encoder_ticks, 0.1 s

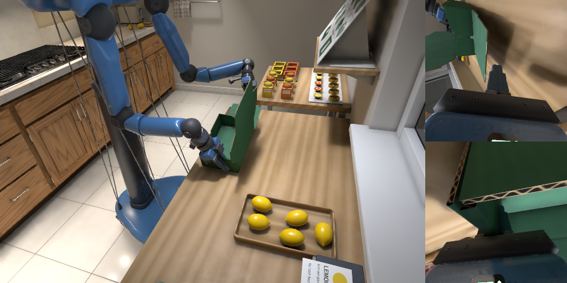R joints 7 -7 105 15 -69 0, 503 -214 29, 51 18 -84, 8 96 25, 13. L joints 25 12 87 55 -105 -14, 508 224 102, 18 -79 -59, 9 61 -79, 0. Torso joints 707. Base. Camera 742 -1033 728, -28 78 -56, 95 29 -6
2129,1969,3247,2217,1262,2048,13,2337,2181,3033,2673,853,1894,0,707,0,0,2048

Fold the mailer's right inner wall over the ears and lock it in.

2130,1966,3243,2215,1269,2045,4,2342,2199,2911,2729,871,1863,0,707,0,0,2048
